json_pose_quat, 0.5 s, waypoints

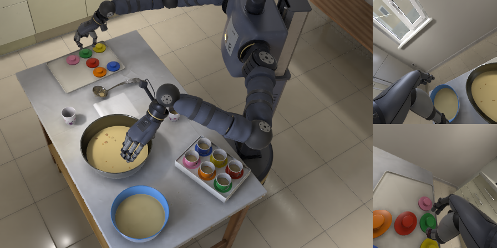R 716 -296 76, 3 5 -100, 100 -2 3, 41, tips 15 19 125, 24 75 126, 6 75 125, -10 40 66, -22 39 60. L 539 472 336, 0 0 -100, -85 -52 0, 96, tips 15 12 123, 21 -106 124, 4 -106 125, -13 -107 122, -28 -104 102. Base. Camera 594 1250 1522, -15 -57 -80, -98 16 8
{"right": {"position": [0.716, -0.296, 0.076], "rotation": [0.006, -0.715, -0.699, -0.027], "gripper": 0.041, "thumb": [0.015, 0.019, 0.125], "index": [0.024, 0.075, 0.126], "middle": [0.006, 0.075, 0.125], "ring": [-0.010, 0.040, 0.066], "little": [-0.022, 0.039, 0.060]}, "left": {"position": [0.539, 0.472, 0.336], "rotation": [0.001, -0.872, 0.490, 0.001], "gripper": 0.096, "thumb": [0.015, 0.012, 0.123], "index": [0.021, -0.106, 0.124], "middle": [0.004, -0.106, 0.125], "ring": [-0.013, -0.107, 0.122], "little": [-0.028, -0.104, 0.102]}, "base": [0.000, 0.000, 0.000]}

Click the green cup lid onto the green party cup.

{"right": {"position": [0.729, -0.312, 0.060], "rotation": [0.000, -0.684, -0.730, -0.002], "little": [-0.021, 0.039, 0.059]}, "left": {"rotation": [0.001, -0.872, 0.490, -0.002]}}
